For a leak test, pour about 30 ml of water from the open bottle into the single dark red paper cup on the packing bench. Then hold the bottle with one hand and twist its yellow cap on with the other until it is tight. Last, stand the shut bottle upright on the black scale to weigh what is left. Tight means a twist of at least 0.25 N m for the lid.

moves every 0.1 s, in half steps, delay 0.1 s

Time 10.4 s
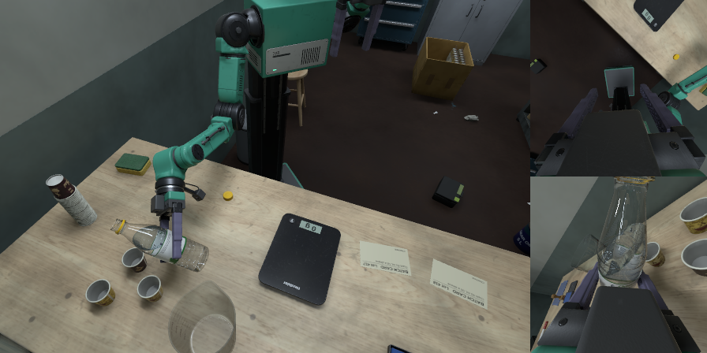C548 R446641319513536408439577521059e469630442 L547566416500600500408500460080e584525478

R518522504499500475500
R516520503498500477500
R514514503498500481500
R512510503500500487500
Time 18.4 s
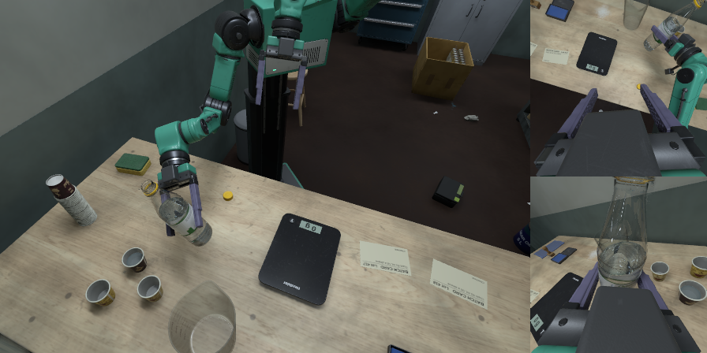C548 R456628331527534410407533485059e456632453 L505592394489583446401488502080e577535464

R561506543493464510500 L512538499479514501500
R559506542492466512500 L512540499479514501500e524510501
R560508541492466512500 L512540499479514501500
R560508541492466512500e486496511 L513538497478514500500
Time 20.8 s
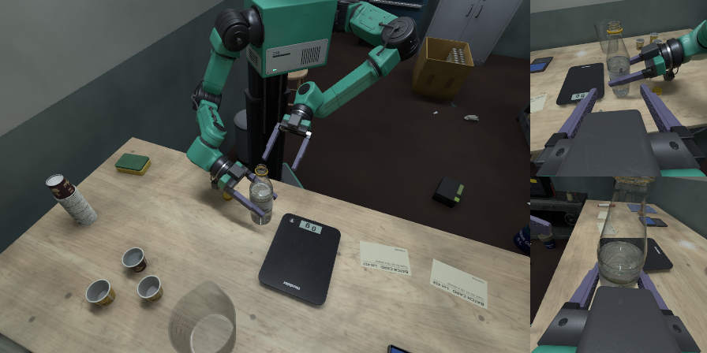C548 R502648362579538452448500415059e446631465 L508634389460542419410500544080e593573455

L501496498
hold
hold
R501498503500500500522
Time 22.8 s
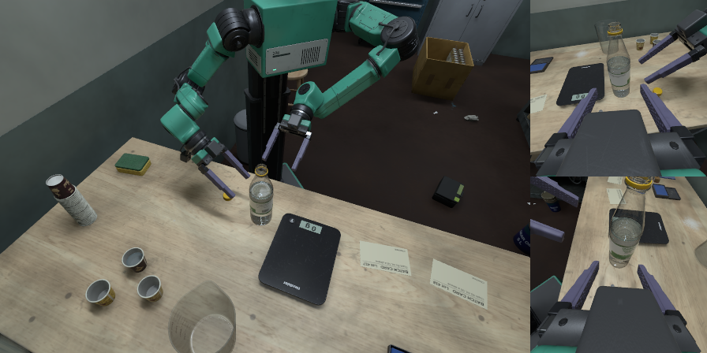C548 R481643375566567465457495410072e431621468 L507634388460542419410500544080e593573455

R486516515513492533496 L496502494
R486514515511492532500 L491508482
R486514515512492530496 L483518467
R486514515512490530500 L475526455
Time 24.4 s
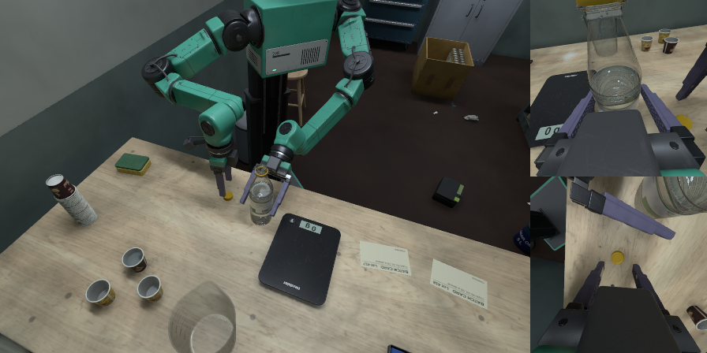C548 R469654384500600500481500402052e422597442 L492648360460542419410500544080e569596452

hold
L502498501500500500496
hold
L500498504499500502496
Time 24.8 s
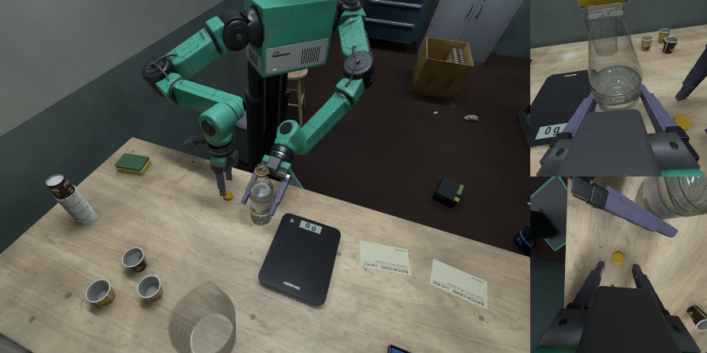C548 R469654384500600500481500402052e422597442 L493648360460543419410500544073e569596452

hold
L501496503500500500496
hold
L501498503498500499496
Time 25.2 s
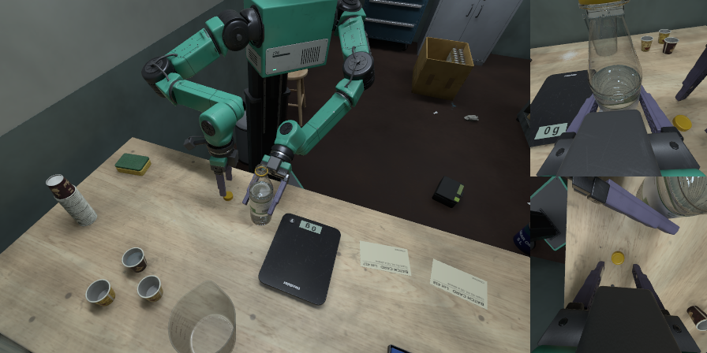C548 R469654384500600500481500402052e422597442 L493648360460542419410499544065e569596452

hold
L501498503500500500496
hold
L500498504500500500496
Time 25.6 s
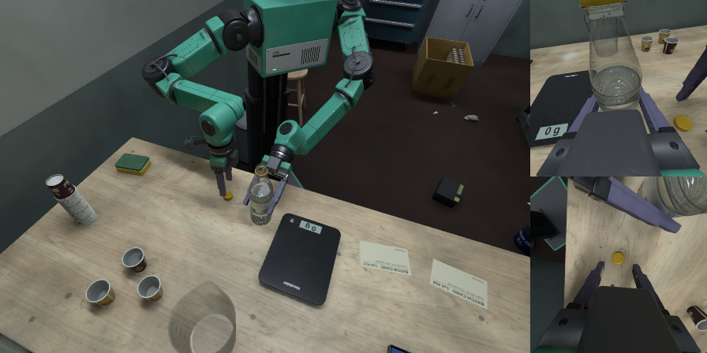C548 R469654384500600500481500402052e422597442 L493648360460542419410500544061e569596452

hold
L501498503500500500496
L501498503500500500505
hold
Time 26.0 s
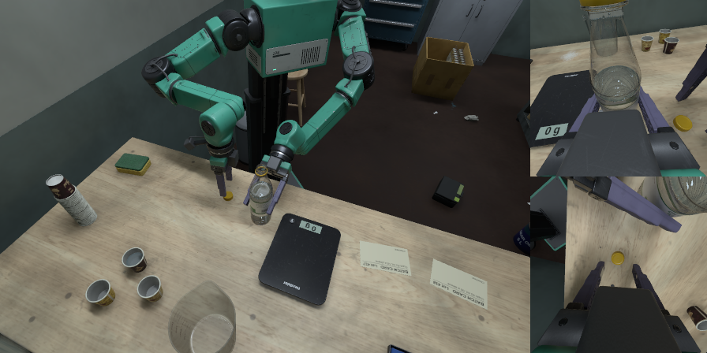C548 R470654384500600500481500402052e422597442 L493648360460542419410500544059e569596452

hold
hold
hold
R499498502
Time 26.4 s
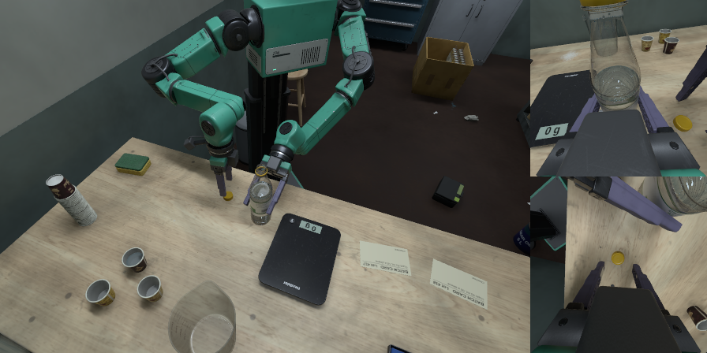C548 R469654384500600500481500402052e422597442 L493648360460542419410500544058e569596452

L501498503500500500505
hold
hold
hold
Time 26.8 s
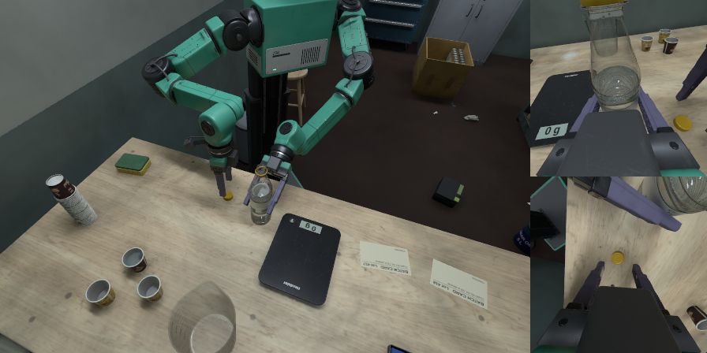C548 R469654384500600500481500402052e422597442 L493648360460542419410500544058e569596452

hold
R500516504
R502534505
R503540504
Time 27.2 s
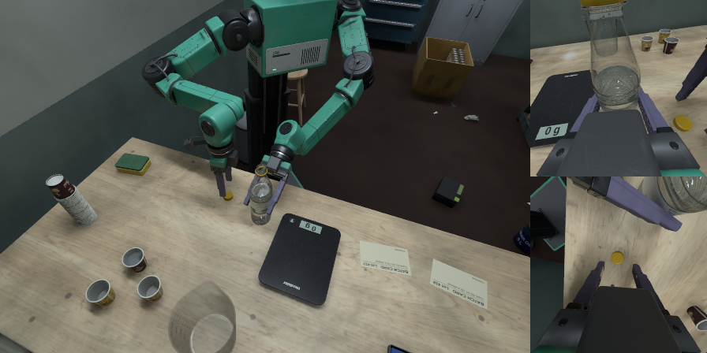C548 R469655384500600500481500402052e422597442 L493648360460542419410500544058e569596452

R503538504
R502534505500502500500
R500526504
R501514503500500500500
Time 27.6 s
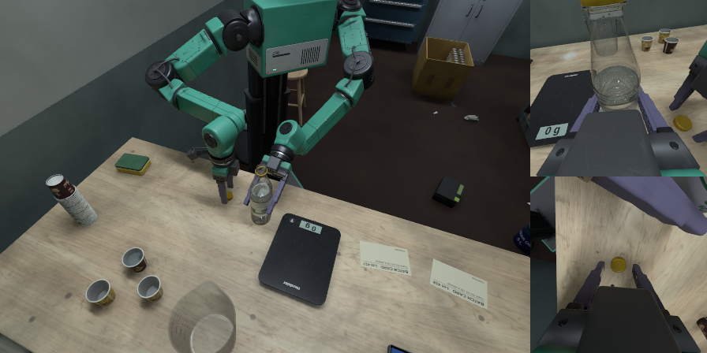C548 R470664384500600500480500402052e424600443 L493648360460543419410500544058e569596452

hold
hold
R501496503500500500496
hold
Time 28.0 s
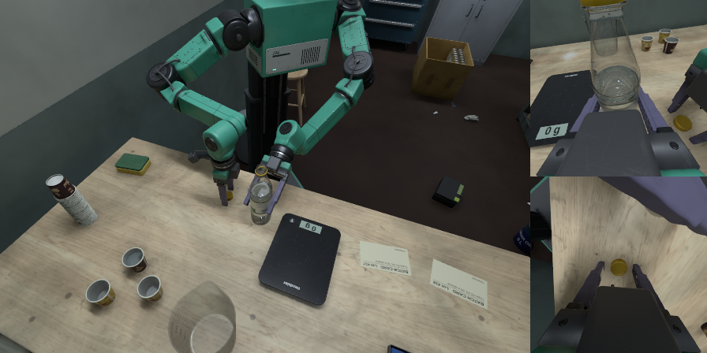C548 R470666384500600500480500402052e424601443 L493648360460543419410500544058e569596452

R499498502500500500496
hold
R501498503500500500496
hold
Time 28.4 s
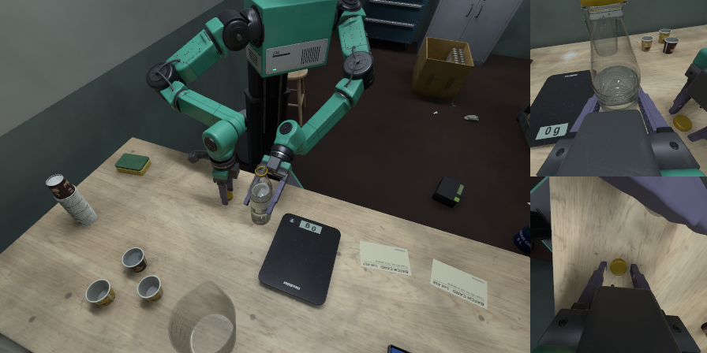C548 R469666384500600501480501402044e424601443 L493648360460543419410500544058e569596452

R501498503498500499496
hold
R501498503500500500496
R501498503
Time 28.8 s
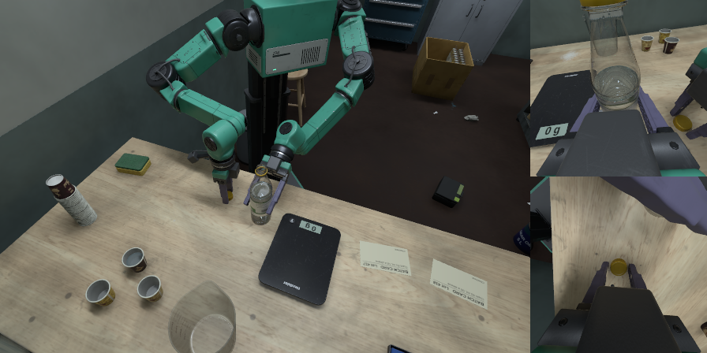C548 R470666384500600500480500402036e424601443 L493648360460543419410500544058e569596452

R501498503500500500496
hold
R499498502499500502496
hold
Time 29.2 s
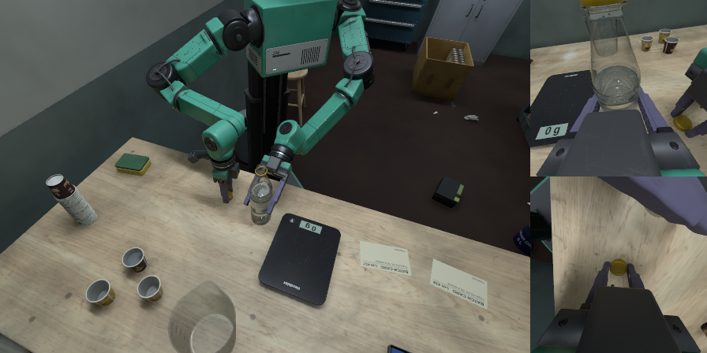C548 R470666384500600500480500402031e424601443 L493648360460543419410500544058e569596452

R501498503500500500500
hold
hold
R501480503
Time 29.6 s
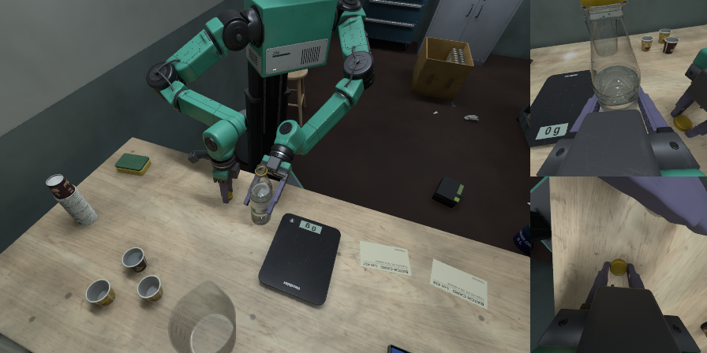C548 R470666384500600500480500402031e424601443 L493648360460543419410500544058e569596452

R502460501500498500500
R501442503500492500500
R502426501500482500500
R504422500500466500500
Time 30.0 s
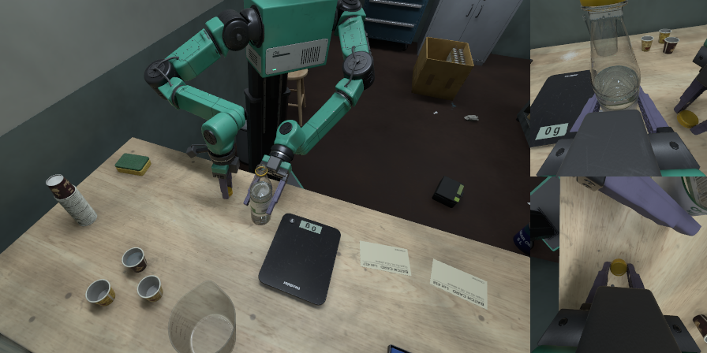C548 R470658384500600500483500401031e423598442 L493648360460542419410500544058e569596452

R504424500500452500500
R504422500500442500500
R505416498502438501500e502464479
R507414499502438501500e502460479
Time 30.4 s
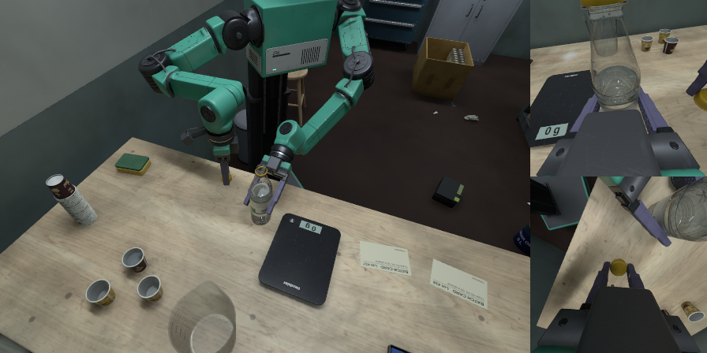C548 R471641383500600499517499401031e422591439 L493648360460542419410500544058e569596452

R507414499501438498500e505468480
R506416501501436498500e510480480
R504416500500436500500e513484478
R507424499500442500500e517486475
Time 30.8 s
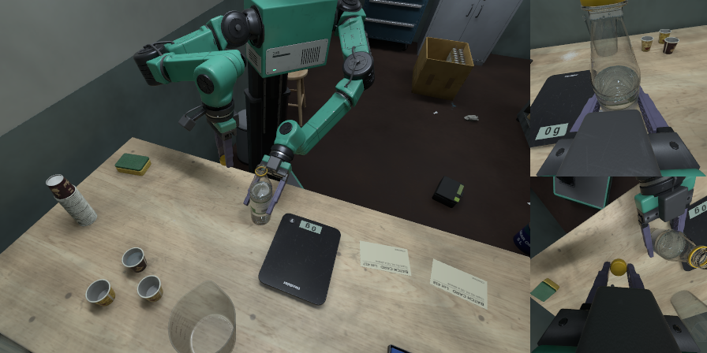C548 R472623383500600500560500420031e423584435 L493648360460542419410500544058e569596452

R511432496500446500500e517482475
R517446493500444500500e517474475
R524462487500440500500e519474474
R532478485498438499500e525484472
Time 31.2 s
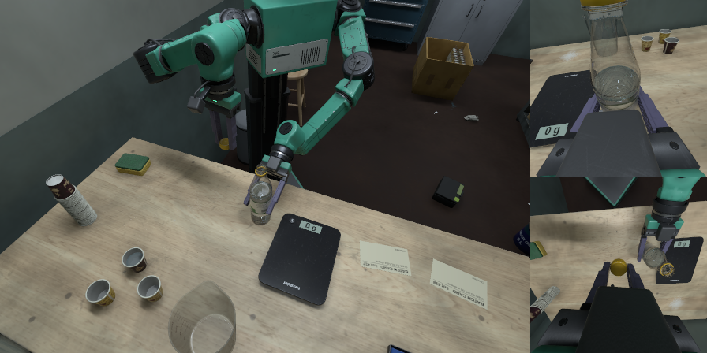C548 R474609381500600500589501454031e426579430 L493648360460542419410500544058e569596452

R538492481498436499500e528490471
R542498478498436499500e527488473
R542500478498436499500e528488474
R540500482498440499500e528492476
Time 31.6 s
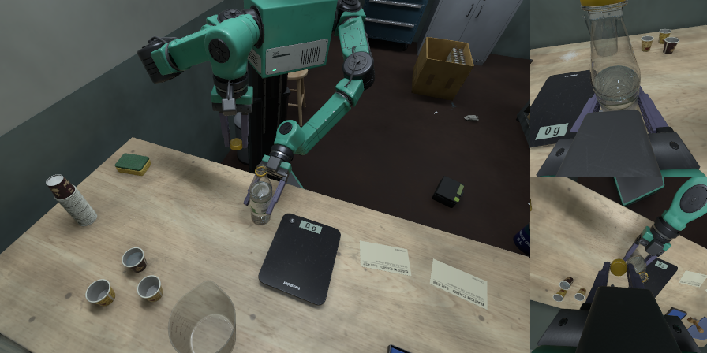C548 R482606377500600500600500500031e432576424 L493648360460542419410500544058e569596452

R537500483498444499500e526490479
R532500485500452500500e524488483 Le496500500
R526500488500462500500
R519498494498472499500
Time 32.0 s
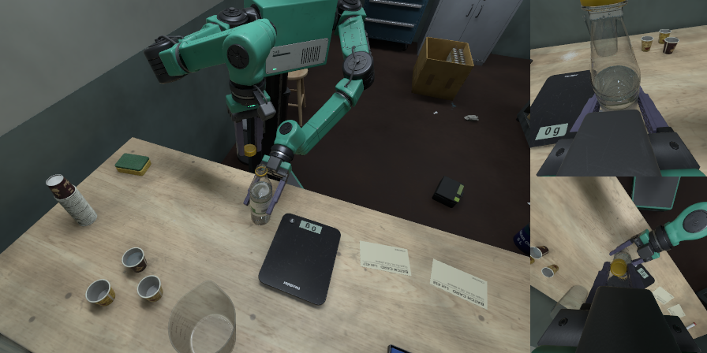C548 R489607372500600500591500541031e438573419 L493648360460542419410500544058e569596452

R513498497498480499500
R507498499500488500500
hold
hold
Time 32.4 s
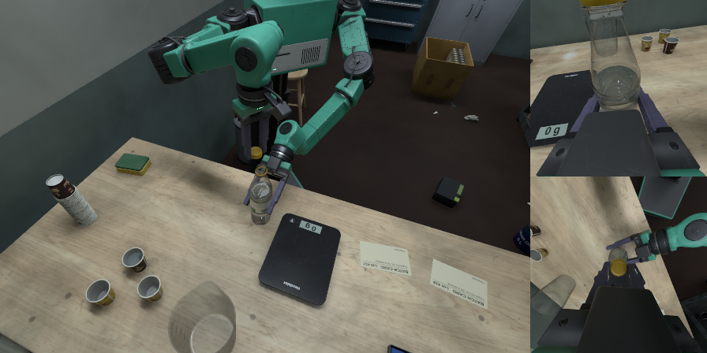C548 R492607371500600500583500555031e441573418 L493648360460542419410500544058e569596452

hold
R506504496
R511510487
R515514483
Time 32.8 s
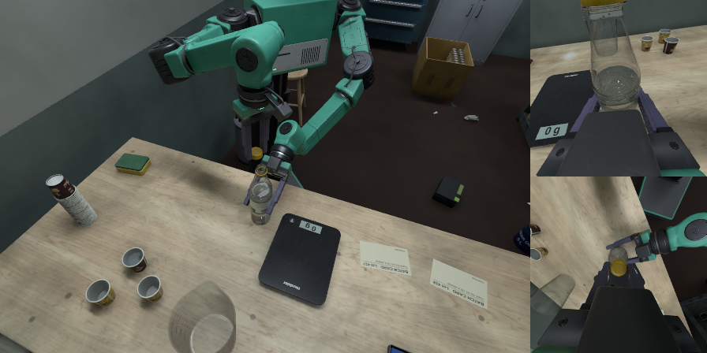C548 R493607370500600500583500556031e441574417 L493648360460542419410500544058e569596452

R516514481e518498491 Le498502499
R511512487
R506510496
R502506501
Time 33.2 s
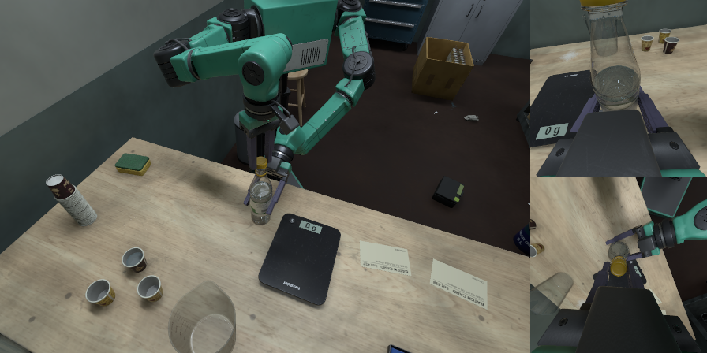C548 R496611366500600500583500556031e445574415 L493648360460543419410500544058e569596452

hold
hold
hold
R501500503
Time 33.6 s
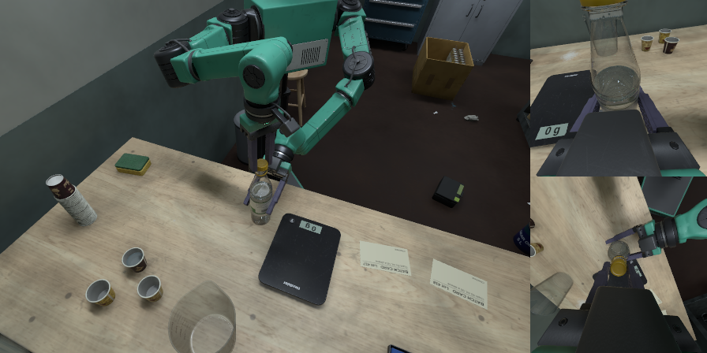C548 R496612366500600500583500556031e445574415 L493648360460543419410500544058e569596452

R501504503
R501506503
R500508504
R500508504
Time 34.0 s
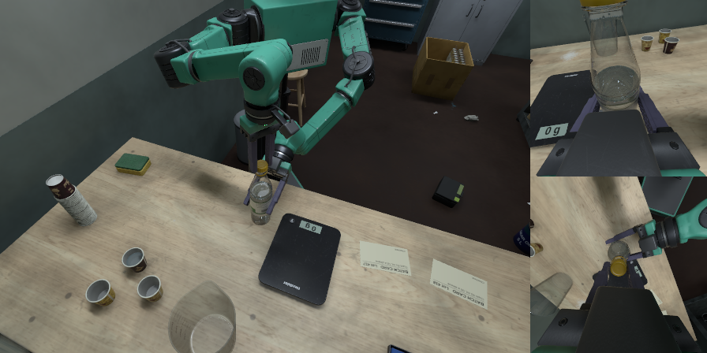C548 R496613365500600500583500556031e445574415 L493648360460543419410500544058e569596452

R501508503
R501508503
R501508503
hold
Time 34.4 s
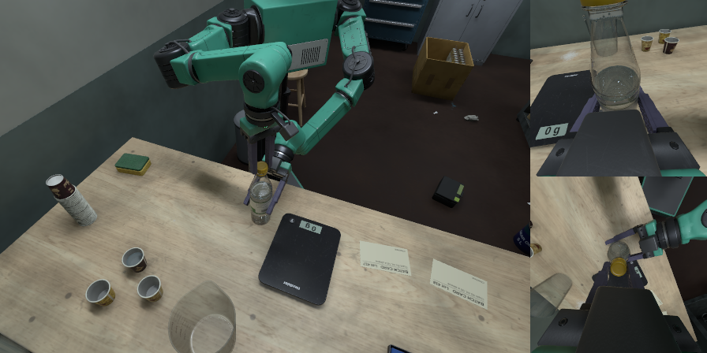C548 R496614366500600500583500555031e444575416 L493648360460542419410500544058e569596452

hold
R501508503500518500504 L501498503
R501506503500548500500
R501504503501574498500
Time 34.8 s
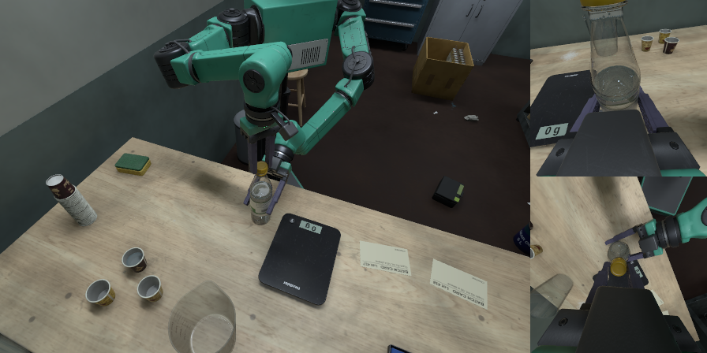C548 R496614366500600500586500551031e444575416 L493648360460542419410500544058e569596452

R501502503501594498500
R501502503500606500500
R501500503500610500500
R501500503500610500500
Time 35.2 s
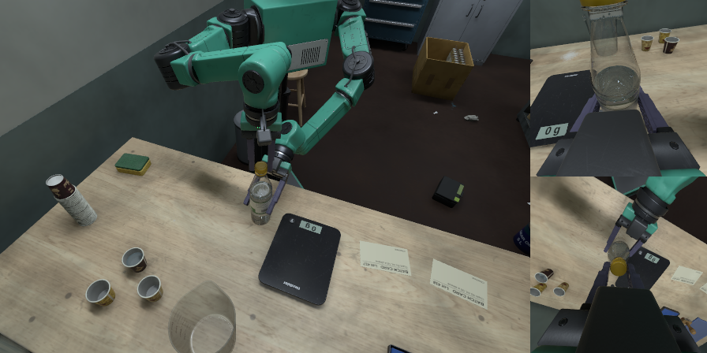C548 R496614366500600500599500488031e444576416 L493648360460543419410500544058e569596452

R501500503500608500500
R501500503498606499500
R501500503498608499500
R501500503500608500500
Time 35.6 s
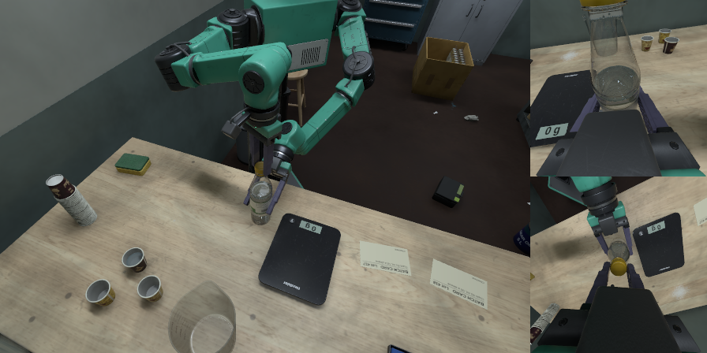C548 R496614366500600500559500419031e444576416 L493648360460542419410500544058e569596452

R502500501500608500500
R501500503500608500500
R501500503499608502500
R501500503499608502500
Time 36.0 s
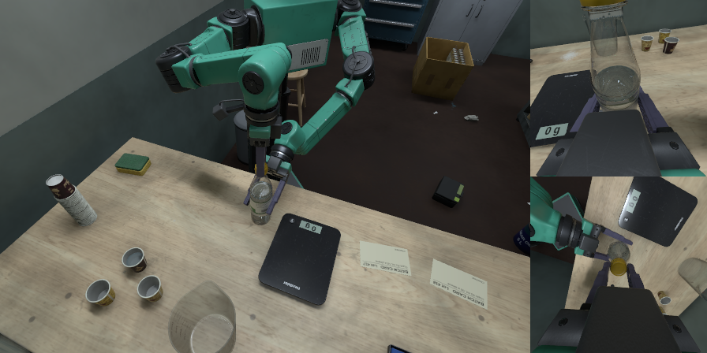C548 R496615366500600500482501402031e445577415 L493648360460542419410500544058e569596452

R501500503500608500500
R501500503500608500500
R501500503499608502500
R501500503499606502500
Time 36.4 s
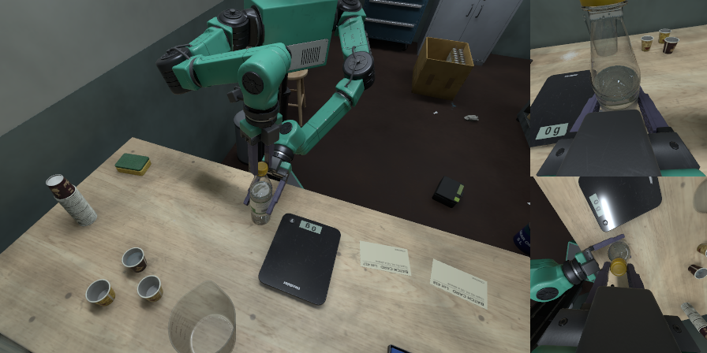C548 R496615366501600500416501446031e445578415 L493648360460543419410500544058e569596452

R501500503500606500500
R501500503500608500500
R501500503499608502500
R501500503500608500500
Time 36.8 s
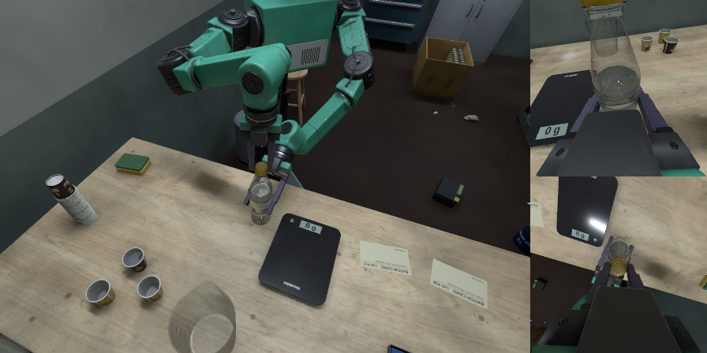C548 R496615366501600500403501524031e445579415 L493648360460543419410500544058e569596452

R501500503500608500500
R501500503500598500500
R501500503500582500500
R499500502500556500500
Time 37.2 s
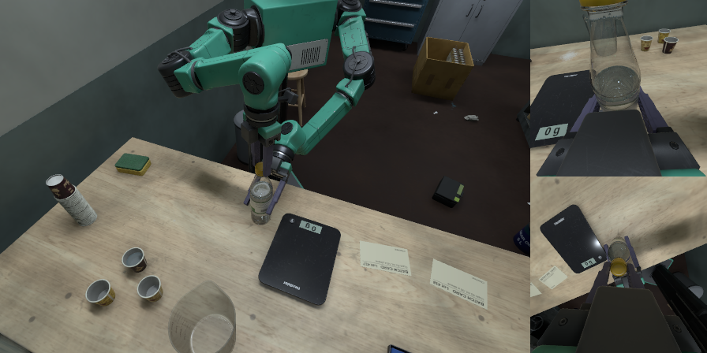C548 R496615366500600500447500585031e446580415 L493648360459543419411500545057e569596452

R501500503500528500504
hold
hold
hold
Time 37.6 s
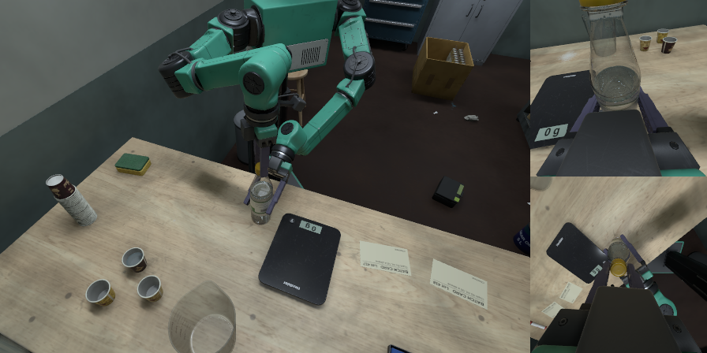C548 R496615366500600500468500595031e446581415 L493648360458543420411500546057e570596452

hold
hold
R502500501500504500511
hold
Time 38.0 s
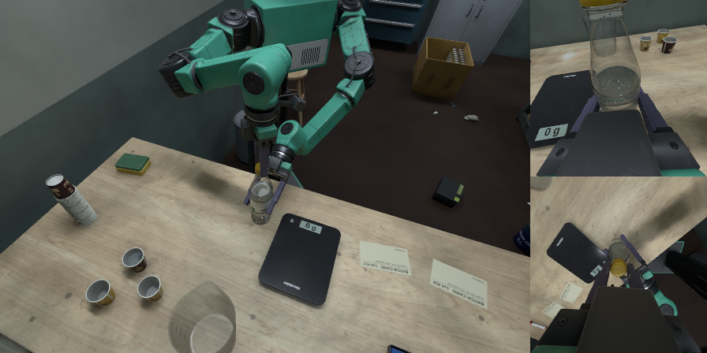C548 R496615366500600500468500595031e446581415 L493648360459543419411500546057e570596452

hold
hold
R500498504499500502500
R500498504496500507500e507490495
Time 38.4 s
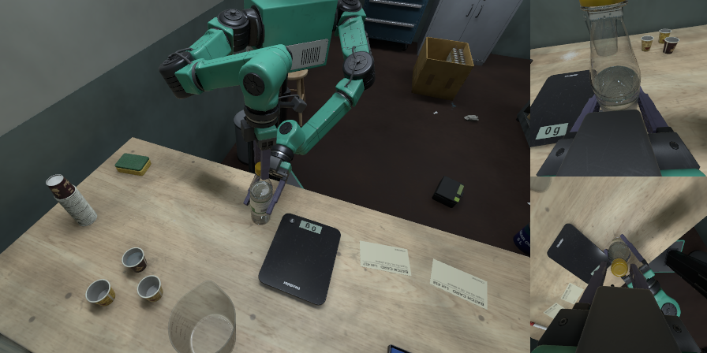C548 R496615366500600500470500595042e446581415 L493648360460543419410500544057e569596452

R499498502494500517500e512484493
R499496502492500525500
R501496503490500529500e526486488
R501498503490500530500e526478488
